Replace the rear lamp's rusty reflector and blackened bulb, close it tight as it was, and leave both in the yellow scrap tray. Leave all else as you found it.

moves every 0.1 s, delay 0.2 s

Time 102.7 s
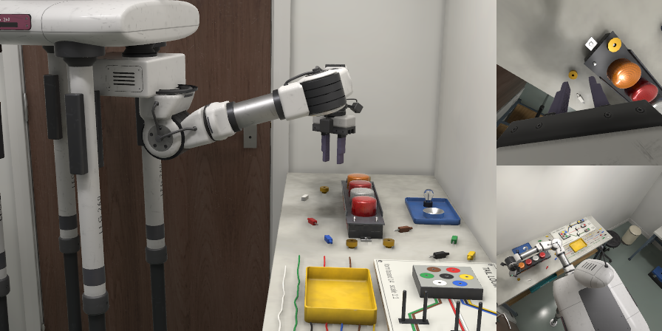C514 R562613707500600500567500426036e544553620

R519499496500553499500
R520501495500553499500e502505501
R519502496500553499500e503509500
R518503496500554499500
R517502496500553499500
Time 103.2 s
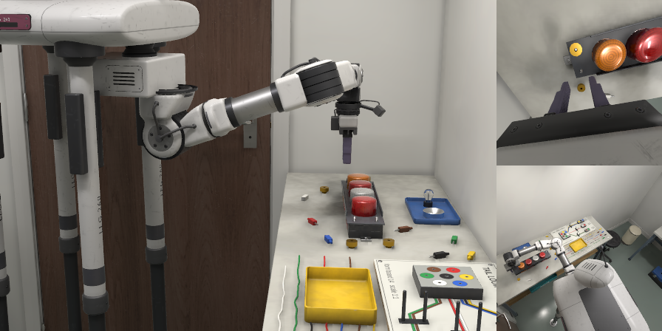C514 R572612705500600500480500402036e543549621

R515504496500551499500
R515507496500549499500
R514513497500541499500
R513519498500531499500
R508516499500518500500
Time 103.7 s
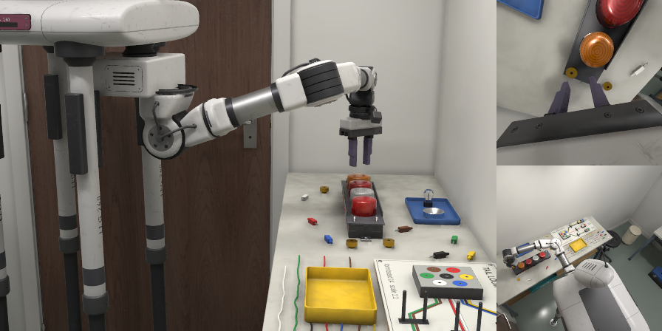C514 R580614703500600500410500457036e543549623

R503508499
hold
hold
hold
hold
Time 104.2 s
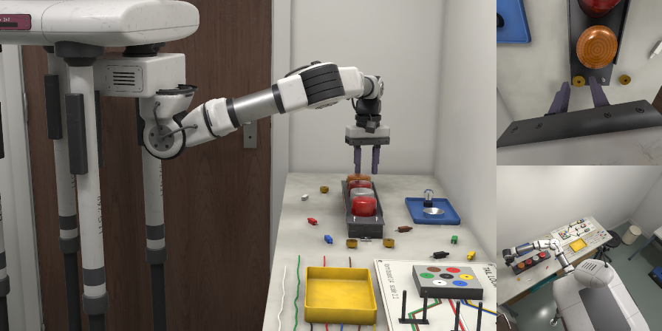C514 R584620702499600499401499486036e544550624

hold
R500509500501504499500
R501518500501507499464
R501516500
hold
hold
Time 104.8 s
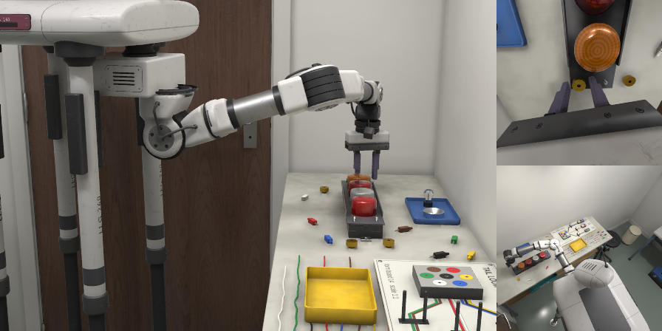C514 R584625702500600500400500491036e544551624

hold
hold
R500499500500496500500
R500499500500476500500
R500499500500453500500
R500499500499440501500
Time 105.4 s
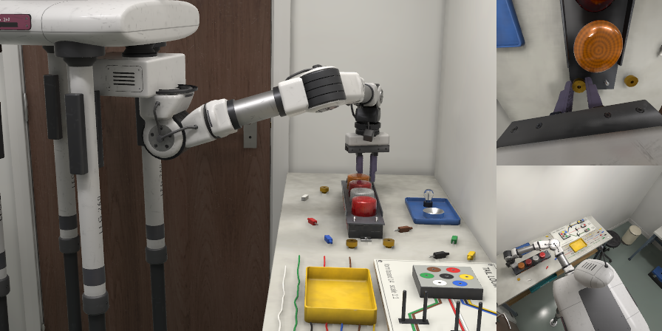C514 R584625703500600500401500490023e544552624

R500499500499437501500
R500499500499437501500
R500500500500437501500
R500500500499437501500
R500500500499437501500
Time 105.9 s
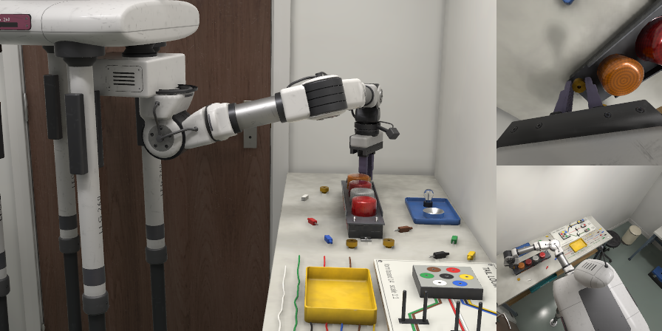C514 R584625702501600500453500412023e545557622

R500500501499437501500
R500500501499437501500
R500500501499436501500
R500500501499436501500
R500500501499437501500
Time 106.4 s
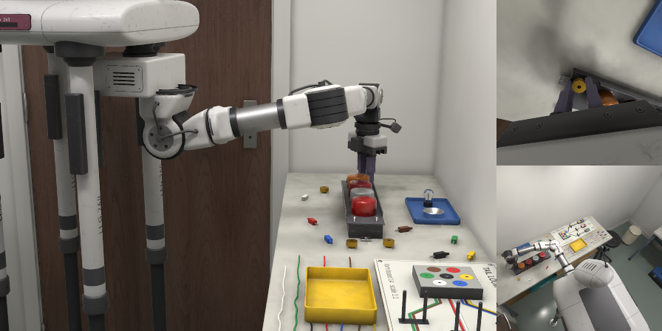C514 R584625702500600501558500419023e546562622

R499500501500437500500
R499500501500437501500
R499500501500437501500
R499500501500437501500
R499500501500436501500
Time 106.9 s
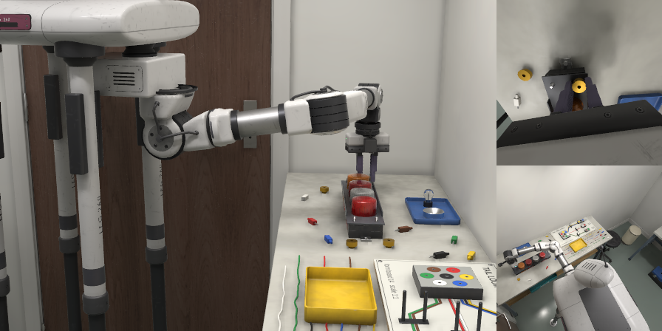C514 R584625702500600500599500517023e547565621

R499500501499436502500
R499500501499437502500
R498500501499437502500
R498500501499437501500
R498500501499437501500e501508501
